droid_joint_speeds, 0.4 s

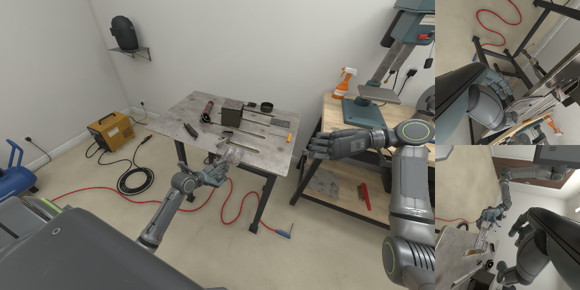R joints 47 16 84 90 -101 -124, 688 -69 1094, 44 74 -50, -86 51 0, 39, tips 18 17 138, 18 94 139, 8 52 89, -11 48 79, -25 47 71. L joints -1 10 114 32 -53 155, 631 246 895, 90 -41 17, -17 4 98, 38, tips 18 -28 148, 28 -84 149, 7 -84 149, -12 -48 79, -25 -47 71. Torso joints 776. Head 26 42. Camera 131 37 1511, 66 33 -67, 44 -90 0

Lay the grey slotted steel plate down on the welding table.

[0.00, 0.00, 0.00, 0.00, 0.00, 0.00, 0.66, 0.000, 0.000, 0.000, 0.000, 0.000, 0.000, 0.000, 0.000, 0.000, 0.000, 0.000, 0.000, 0.000, 0.000, 0.000, 0.07, -0.07, 0.24, -0.37, -0.80, 0.05, 0.52, 0.000, 0.012, 0.000, 0.000, -0.012, 0.000, 0.000, -0.012, 0.000, 0.000, 0.000, 0.000, 0.000, 0.000, 0.000, 0.000, 0.00, 0.00]
